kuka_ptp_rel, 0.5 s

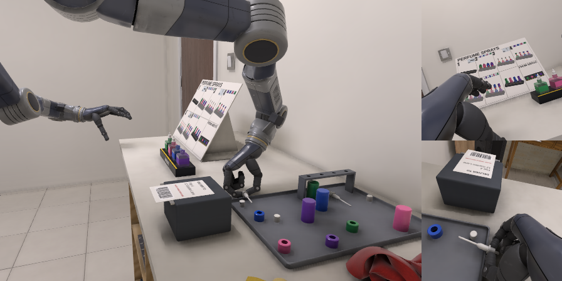R joints 49 76 -125 49 -62 90 62, 370 -396 844, -30 -30 -91, -53 84 -10, 0, tips 18 35 106, 19 55 108, 7 44 69, -10 40 61, -21 39 55. L joints 16 43 25 35 65 -91 -84, 604 198 929, 16 -73 -66, -57 48 -66, 96, tips 15 12 123, 21 -106 124, 4 -106 125, -13 -107 122, -28 -104 102. Torso joints 656. Base. Camera -263 -584 1149, 89 39 -24, 41 -91 1

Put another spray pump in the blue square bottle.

R: PTP_REL {A1 2.89, A2 4.32, A3 2.09, A4 6.71, A5 1.57, A6 0.00, A7 2.19}
R: SET_index({index_x -0.1, index_y -1.2, index_z 0.5})
R: SET_middle({middle_x 0.0, middle_y 0.1, middle_z -3.3})
R: SET_ring({ring_x 0.1, ring_y 0.4, ring_z -3.1})
R: SET_little({little_x -0.9, little_y 0.9, little_z -2.5})
L: PTP_REL {A1 -0.01, A2 -0.07, A3 0.02, A4 0.14, A5 0.02, A6 -0.05, A7 0.04}
